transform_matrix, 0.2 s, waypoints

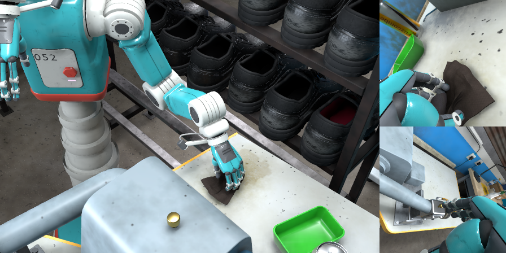R 345 34 1107, 0 0 -100, 100 0 0, 63, tips 10 -8 81, 14 69 82, 3 70 83, -8 70 80, -19 69 68. L 278 362 770, 2 1 -100, -83 -56 -2, 27, tips 10 -13 82, 14 -50 83, 3 -50 83, -8 -44 80, -18 -46 72. Camera 868 286 1550, -69 0 -72, 0 100 1
right matrix: 0.001 1.000 -0.002 0.345 1.000 -0.001 -0.002 0.034 -0.002 -0.002 -1.000 1.107; gripper: 0.063; thumb: 0.010 -0.008 0.081; index: 0.014 0.069 0.082; middle: 0.003 0.070 0.083; ring: -0.008 0.070 0.080; little: -0.019 0.069 0.068
left matrix: 0.561 -0.827 0.016 0.278 -0.828 -0.561 0.014 0.362 -0.003 -0.021 -1.000 0.770; gripper: 0.027; thumb: 0.010 -0.013 0.082; index: 0.014 -0.050 0.083; middle: 0.003 -0.050 0.083; ring: -0.008 -0.044 0.080; little: -0.018 -0.046 0.072

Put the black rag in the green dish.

right matrix: 0.001 1.000 -0.001 0.345 1.000 -0.001 -0.001 0.034 -0.001 -0.001 -1.000 1.107
left matrix: 0.561 -0.827 0.015 0.264 -0.828 -0.561 0.010 0.358 0.000 -0.019 -1.000 0.770; thumb: 0.010 -0.012 0.082; middle: 0.003 -0.049 0.082
